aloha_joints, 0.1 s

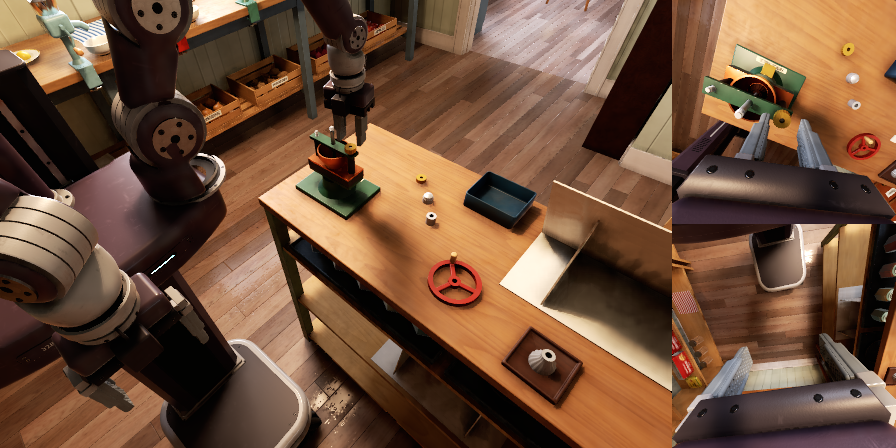R joints -38 2 24 120 0 35 38, 285 -10 265, 0 0 -100, 0 100 0, 94. L joints 81 16 33 99 0 31 -159, 114 547 200, 0 1 -100, 98 21 0, 40. Torso joints 862. Base. Camera 579 22 693, -48 46 -75, 75 66 -7
[1.420, 0.287, 0.568, 1.733, -0.007, 0.540, -2.776, 0.42, -0.669, 0.035, 0.416, 2.089, 0.000, 0.605, 0.669, 1.00, 0.862, 0.000, 0.000, 0.000]

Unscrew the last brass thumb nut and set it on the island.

[1.421, 0.296, 0.573, 1.734, -0.010, 0.533, -2.889, 0.42, -0.669, 0.034, 0.416, 2.090, 0.000, 0.603, 0.669, 1.00, 0.862, 0.000, 0.000, 0.000]
